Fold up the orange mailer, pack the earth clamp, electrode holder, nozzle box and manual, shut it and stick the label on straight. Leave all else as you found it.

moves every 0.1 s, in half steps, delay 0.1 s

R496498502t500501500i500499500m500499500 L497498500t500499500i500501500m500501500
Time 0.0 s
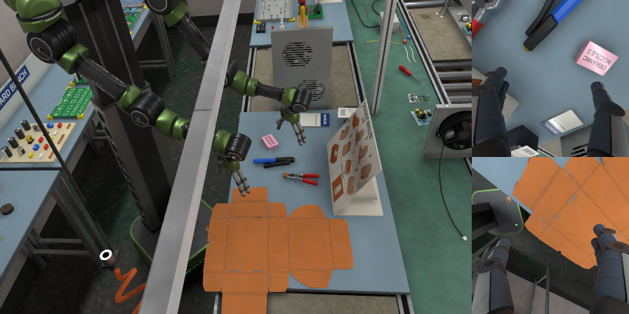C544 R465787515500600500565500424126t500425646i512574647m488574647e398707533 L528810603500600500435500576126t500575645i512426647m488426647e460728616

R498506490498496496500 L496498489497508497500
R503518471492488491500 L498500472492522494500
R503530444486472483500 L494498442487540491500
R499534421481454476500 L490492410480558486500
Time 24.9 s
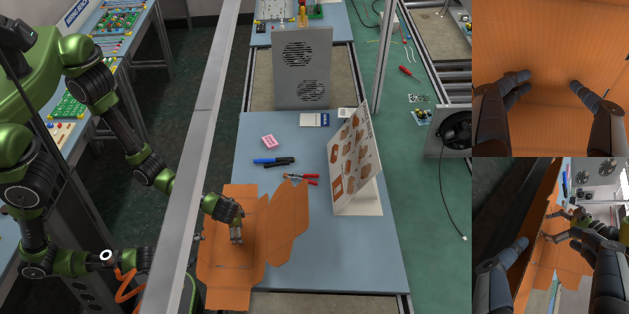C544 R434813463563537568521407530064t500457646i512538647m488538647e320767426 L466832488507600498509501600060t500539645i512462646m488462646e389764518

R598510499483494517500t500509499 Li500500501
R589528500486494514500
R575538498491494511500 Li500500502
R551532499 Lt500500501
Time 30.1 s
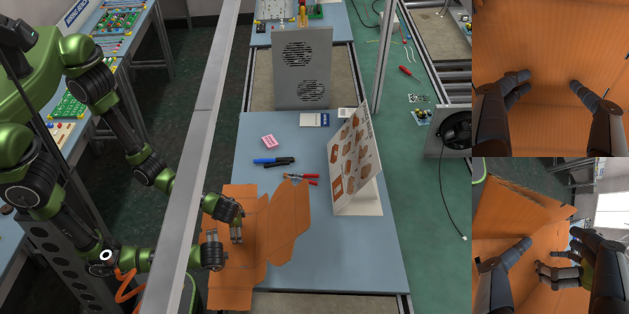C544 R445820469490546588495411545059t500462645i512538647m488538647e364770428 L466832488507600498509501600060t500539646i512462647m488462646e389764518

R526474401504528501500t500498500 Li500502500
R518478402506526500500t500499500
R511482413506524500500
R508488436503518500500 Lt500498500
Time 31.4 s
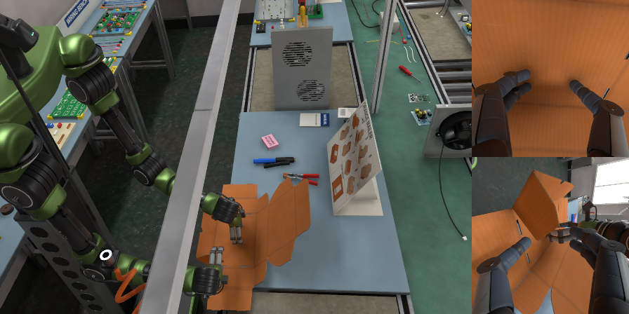C544 R450816447507542590503409542060t500461645i512538647m488538647e363770424 L466832488507600498509501600060t500539645i512462646m488462646e389764518

R546520397514482483500
R568526387514484478500
R586528392512490474500 Lt500497501
R610524426508502470500
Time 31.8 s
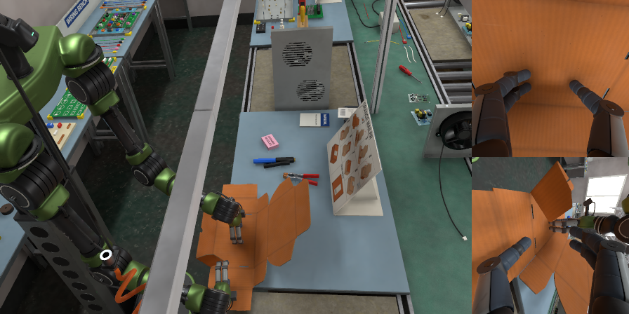C544 R458819431501534594489406534060t500461645i512538647m488538647e380765414 L466832488507600498510502600060t500539645i512462647m488462646e389764518

R625520467502510470500
R620518523498516472500
R603520564492516475500
R569522585494512482500
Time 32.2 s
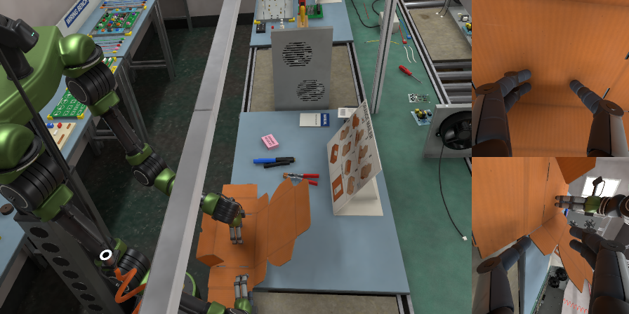C544 R476822425509530595477408532060t500461645i512538647m488538647e392758409 L466832487507600498509501600061t500540646i512462647m488462646e389764518

R538518582495506488500
R503502555498504496500 Lt500496500
R479480527499506504500
R462458517498510524500
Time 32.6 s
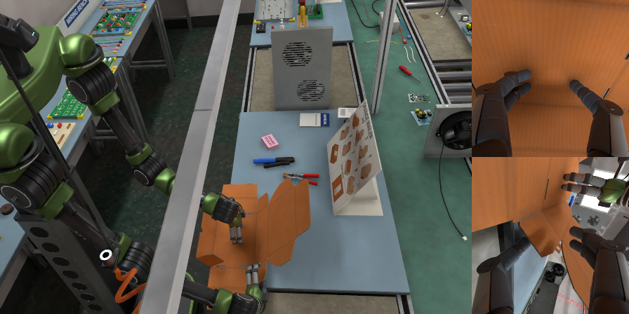C544 R484825437516532593471411535060t500461645i512538647m488538647e392759415 L466832488507600498509501600060t500539646i512462647m488462646e389764518

R453442521498516543500
R453438539497520553500
R458444556497522553500t500501500
R463460574497524537500t500502500
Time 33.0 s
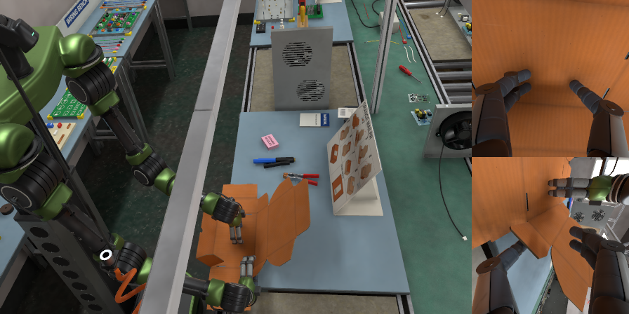C544 R477816441517537591494408538062t500459645i512538647m488538647e384764419 L466832488507600498509502600060t500539645i512462647m488462646e389764518

R470476585495524522500
R482494592495526509500t500503500
R498508595493528505500
R519526592495532503500
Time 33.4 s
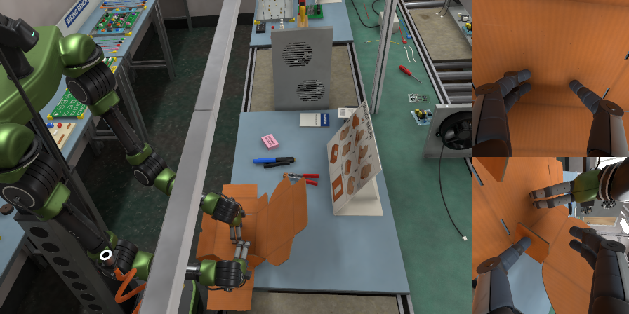C544 R473813454525542587512409541060t500461645i512538647m488538647e375767425 L466832488507600498510502600060t500539645i512462647m488462646e389764518

R535540585493532502500 Li500503500
R545548567494530500500
R546548547496526502500
R535534527497518500500
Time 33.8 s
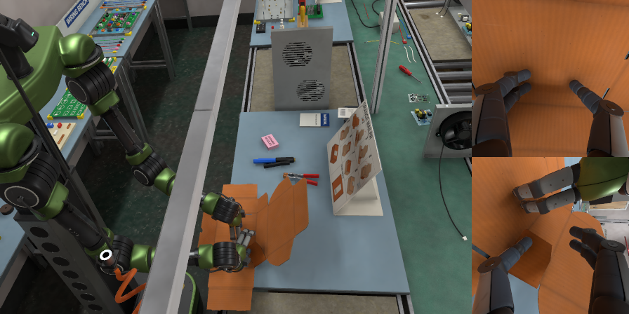C544 R478818466537546581519411541059t500462645i512538647m488538647e375767428 L466832488507600498510501600060t500539645i512462647m488462646e389764518

R517516511t500499500
R494494498501498498500
R473480485503488500500t500497501
R458470459504480498500
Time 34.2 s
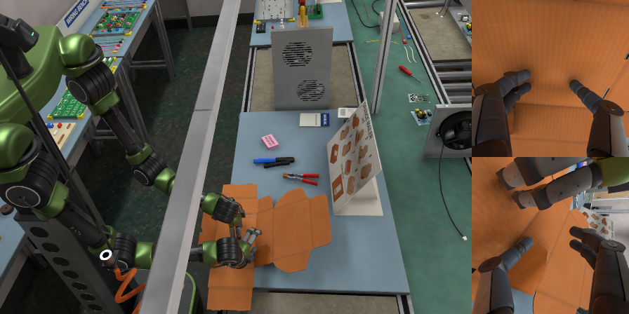C544 R481821469542546578522411541058t500463645i512538647m488538647e376767429 L466832488507600498509501600060t500539645i512461646m488462646e389764518

R451470434505474497500t500498501
R449476415505472497500t500498500
R450482408507470498500
R456488413506474500500t500500499
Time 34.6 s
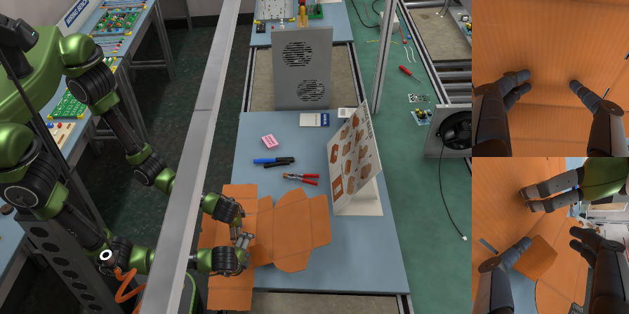C544 R473817458532544584515410541061t500460646i512538647m488538647e373768425 L466832488507600498509501600060t500539645i512461646m488462646e389764518

R464490428506478500500 Lt500496501i500504501
R476494454
hold
hold
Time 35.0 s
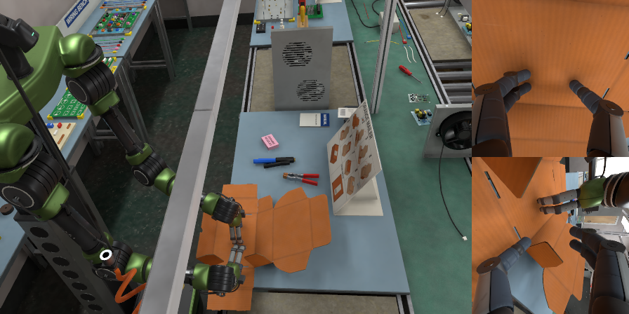C544 R468815447522541588511409540061t500460645i512538647m488538647e373768422 L466832488507600498509501600060t500539646i512462647m488462646e389764518

R500500500
hold
Lt500496500
R499502507493498502500 L493512502i500504500
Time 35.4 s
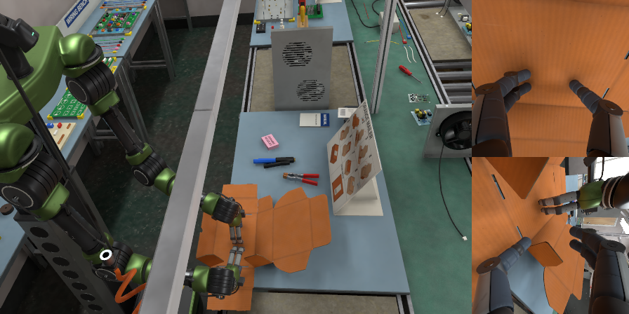C544 R468815447522541589511409540061t500460645i512538647m488538647e373767422 L466832488507600498509501600060t500539646i512462647m488462646e389764518

R499506520482496503500 L493498502
R499512538465492507500 L495484509495502503500
R498518558447490513500 L499472520492504506500
R495520574432488515500 L508456543483506514500t500500499i500499500
